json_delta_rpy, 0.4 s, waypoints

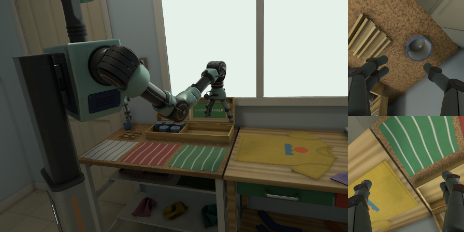R 607 -129 205, 0 0 -100, 0 100 0, 126, tips 0 -75 146, 12 74 147, -12 74 147. L 487 600 107, 11 -5 -99, 41 91 0, 65, tips 0 42 146, 12 -41 147, -12 -41 147. Base. Camera -257 -913 599, 57 76 -30, 77 -62 -10

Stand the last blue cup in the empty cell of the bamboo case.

{"right": {"position": {"x": 0.0, "y": -0.7, "z": -0.2}}, "left": {"position": {"x": -2.4, "y": 34.4, "z": -22.7}, "rotation": {"roll": 0.3, "pitch": -0.1, "yaw": 0.1}, "thumb": {"thumb_x": 0.0, "thumb_y": 0.3, "thumb_z": 0.0}, "index": {"index_x": 0.0, "index_y": -0.4, "index_z": 0.0}, "middle": {"middle_x": 0.0, "middle_y": -0.4, "middle_z": 0.0}}, "base": {"forward": 0.1, "left": -0.6, "turn_left": 0.0}}
